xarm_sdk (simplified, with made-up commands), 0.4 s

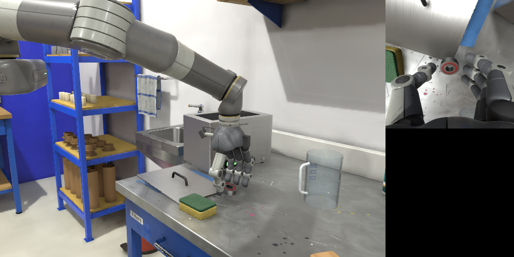R 669 -92 819, 2 2 -100, 81 59 3, 64, tips 0 -45 176, 30 42 178, 0 43 178, -30 42 178. Camera 332 -926 1179, 26 94 -22, 96 -26 0
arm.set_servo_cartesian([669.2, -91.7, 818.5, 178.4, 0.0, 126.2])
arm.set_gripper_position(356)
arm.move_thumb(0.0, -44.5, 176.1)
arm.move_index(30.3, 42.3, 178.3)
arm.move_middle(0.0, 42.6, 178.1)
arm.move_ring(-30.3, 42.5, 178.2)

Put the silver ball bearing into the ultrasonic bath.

arm.set_servo_cartesian([669.3, -91.8, 812.4, 178.4, 0.0, 125.7])
arm.set_gripper_position(164)
arm.move_thumb(0.0, -33.0, 175.3)
arm.move_index(30.3, 32.1, 177.4)
arm.move_middle(0.0, 32.3, 177.2)
arm.move_ring(-30.3, 32.2, 177.3)
